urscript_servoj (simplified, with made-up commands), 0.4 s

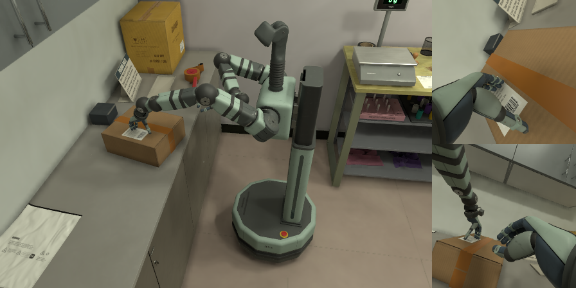R joints 109 3 74 135 -33 115 -67, 390 108 1019, 69 51 -52, 69 -25 67, 12, tips 13 27 104, 18 52 105, 3 52 106, -10 53 102. L joints 133 11 0 63 -16 -41 -18, 656 227 942, -10 -2 -99, -92 38 8, 81, tips 13 11 103, 18 -89 104, 5 -89 105, -10 -90 102. Torso joints 593. Base. Camera -39 1353 1895, 21 -73 -64, -97 -24 -4
right: servoj([1.9078, 0.0501, 1.2929, 2.3503, -0.5675, 2.0137, -1.1771])
right: rq_move(216)
right: set_thumb([0.013, 0.027, 0.104])
right: set_index([0.018, 0.052, 0.105])
right: set_middle([0.003, 0.052, 0.106])
right: set_ring([-0.010, 0.053, 0.102])
left: servoj([2.3162, 0.1855, -0.0044, 1.1043, -0.2727, -0.7203, -0.3088])
left: rq_move(0)
left: set_thumb([0.013, 0.011, 0.103])
left: set_index([0.018, -0.089, 0.104])
left: set_middle([0.005, -0.089, 0.105])
left: set_ring([-0.010, -0.090, 0.102])
set_torso([0.593])
set_base([0.000, 0.000, 0.0000])

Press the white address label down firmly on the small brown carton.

right: rq_move(217)
right: set_thumb([0.012, 0.027, 0.104])
left: servoj([2.1802, 0.1787, 0.0470, 0.8689, -0.2619, -0.8313, -0.2867])
left: set_index([0.018, -0.090, 0.104])
left: set_middle([0.004, -0.094, 0.105])
left: set_ring([-0.011, -0.090, 0.102])
set_base([0.000, 0.000, 0.0001])
